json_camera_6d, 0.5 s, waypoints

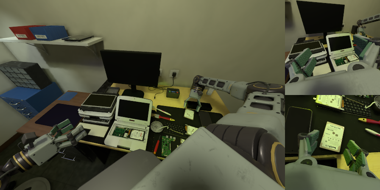R 396 106 778, -27 96 8, -90 -29 34, 84. L -291 138 423, 50 -43 75, 84 6 -53, 112. Head -34 40. Camera 629, 0 -76 -65
{"right": {"position": [0.396, 0.106, 0.778], "rotation": [-0.349, -0.023, -0.937, -0.896, -0.285, 0.341], "gripper": 0.084}, "left": {"position": [-0.291, 0.138, 0.423], "rotation": [-0.187, -0.901, -0.391, 0.844, 0.056, -0.533], "gripper": 0.112}, "head": [-0.600, 0.699]}

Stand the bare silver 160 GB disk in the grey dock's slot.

{"right": {"position": [0.397, 0.116, 0.788], "rotation": [-0.350, -0.018, -0.937, -0.895, -0.288, 0.340], "gripper": 0.084}, "left": {"position": [-0.291, 0.138, 0.422], "rotation": [-0.187, -0.901, -0.392, 0.844, 0.057, -0.533], "gripper": 0.112}, "head": [-0.600, 0.699]}
